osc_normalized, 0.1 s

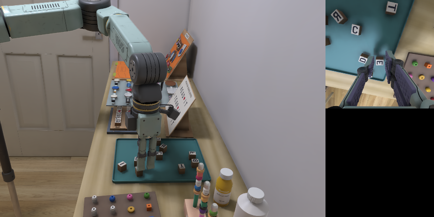R 745 5 51, 0 0 -100, 61 -79 0, 24. Base. Camera 942 -554 493, -24 86 -44, 95 30 6

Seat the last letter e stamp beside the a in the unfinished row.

[-0.001, 0.000, -0.031, 0.000, 0.000, 0.000, 0.60, 0.000, 0.000, 0.000]
